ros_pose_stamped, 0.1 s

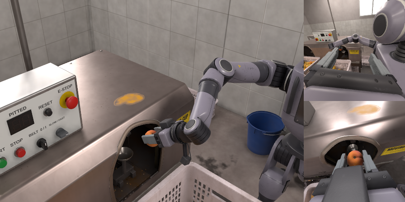R 582 -427 1085, -3 -84 -54, -100 3 -1, 50. L 261 108 1331, 16 -99 -7, -96 -13 -26, 94. Camera 1236 144 1790, -63 -55 -55, -66 75 0
right_pose: {position: {x: 0.5819, y: -0.4269, z: 1.0854}, orientation: {x: 0.608, y: -0.632, z: 0.336, w: 0.344}}
right_gripper: {position: 0.0501}
left_pose: {position: {x: 0.2606, y: 0.1083, z: 1.3312}, orientation: {x: 0.487, y: -0.545, z: 0.573, w: 0.370}}
left_gripper: {position: 0.0940}

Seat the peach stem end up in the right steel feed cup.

right_pose: {position: {x: 0.5968, y: -0.4283, z: 1.0546}, orientation: {x: 0.612, y: -0.629, z: 0.337, w: 0.341}}
right_gripper: {position: 0.0438}
left_pose: {position: {x: 0.2606, y: 0.1084, z: 1.3312}, orientation: {x: 0.487, y: -0.545, z: 0.573, w: 0.370}}
